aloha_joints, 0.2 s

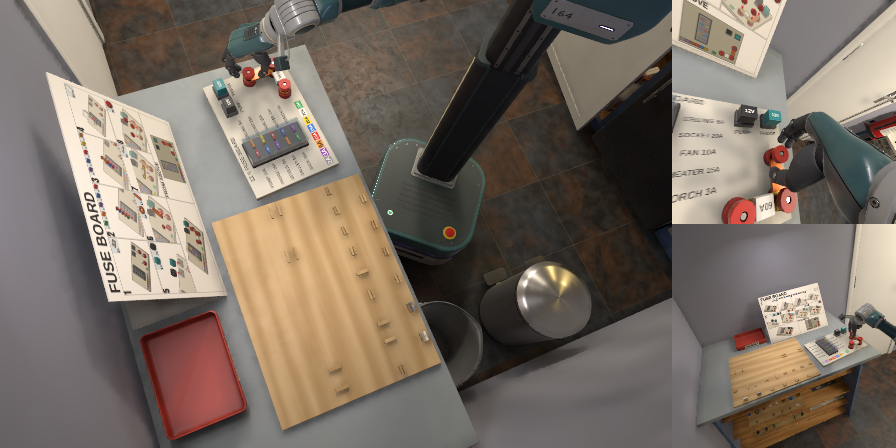R joints -29 13 52 114 7 -73 38, 190 -563 57, -1 0 -100, 24 -97 0, 38, tips 15 20 124, 24 74 126, 6 73 126, -10 41 61, -21 39 56. Torso joints 872. Base. Camera 796 -244 1045, -32 -2 -95, -31 95 8
[-0.498, 0.221, 0.910, 1.994, 0.130, -1.283, 0.663, 0.40, 0.015, 0.020, 0.124, 0.024, 0.074, 0.126, 0.006, 0.073, 0.126, -0.010, 0.041, 0.061, -0.021, 0.039, 0.056, 0.872, 0.000, 0.000, 0.000]

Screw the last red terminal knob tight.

[-0.728, 0.331, 0.922, 1.937, 0.575, -0.995, 0.276, 0.40, 0.015, 0.020, 0.124, 0.024, 0.073, 0.125, 0.006, 0.074, 0.126, -0.010, 0.040, 0.063, -0.021, 0.039, 0.058, 0.872, 0.000, 0.000, -0.001]
